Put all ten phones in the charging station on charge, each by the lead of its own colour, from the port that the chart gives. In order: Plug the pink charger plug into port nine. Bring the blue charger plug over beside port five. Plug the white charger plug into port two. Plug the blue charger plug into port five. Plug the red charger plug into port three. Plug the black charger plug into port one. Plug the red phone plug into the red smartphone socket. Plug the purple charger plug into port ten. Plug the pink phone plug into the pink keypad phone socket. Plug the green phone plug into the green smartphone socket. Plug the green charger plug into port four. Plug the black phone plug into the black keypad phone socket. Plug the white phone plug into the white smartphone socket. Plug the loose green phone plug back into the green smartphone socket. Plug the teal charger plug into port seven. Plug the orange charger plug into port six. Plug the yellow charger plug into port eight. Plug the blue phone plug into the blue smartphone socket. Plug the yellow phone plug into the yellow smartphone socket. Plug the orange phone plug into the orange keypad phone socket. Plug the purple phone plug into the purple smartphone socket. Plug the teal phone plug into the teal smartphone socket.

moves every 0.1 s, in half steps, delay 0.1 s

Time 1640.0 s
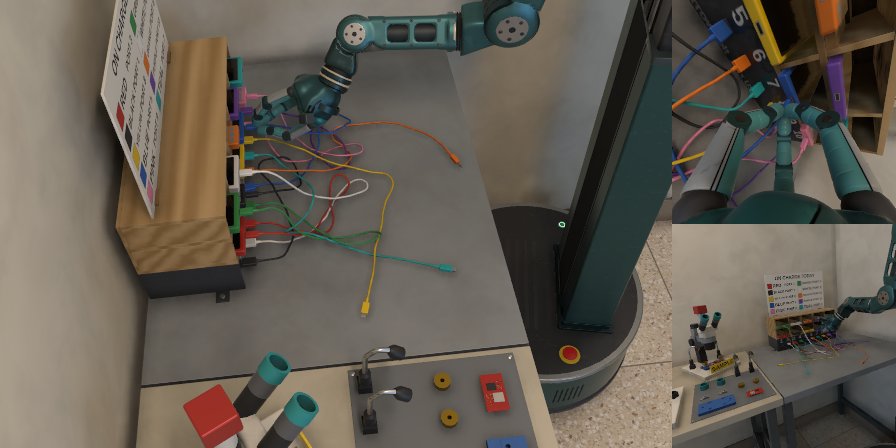C552 R451746500412547498468444576002t500491653i508504652m491505653e561699511

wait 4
R493498502
R496498501
R498498501
R499500502
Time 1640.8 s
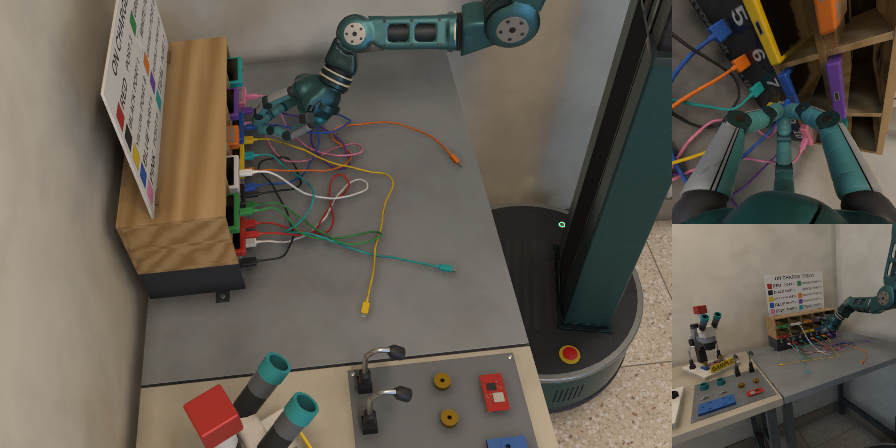C552 R451746500412547498468444576002t500491653i508504652m491505653e561699511

hold
R499500502
hold
hold
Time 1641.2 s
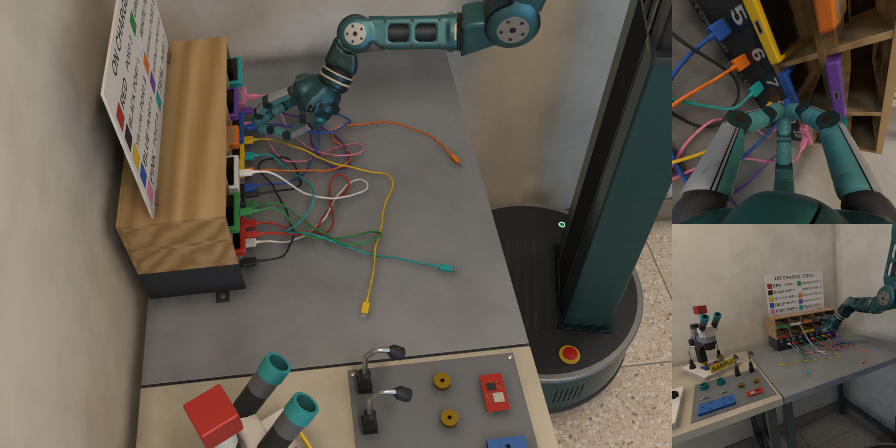C552 R451746500411546498468444576002t500491653i508504652m491505653e562699511

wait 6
R498498499
hold
R498498501
R496502501
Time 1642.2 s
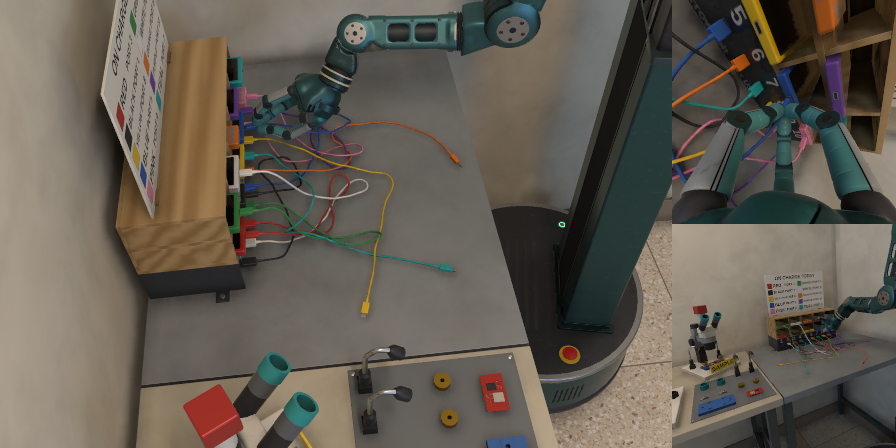C552 R451745500411546498468444576002t500491653i508504652m491505653e562699511

hold
hold
R494500498
R494498498
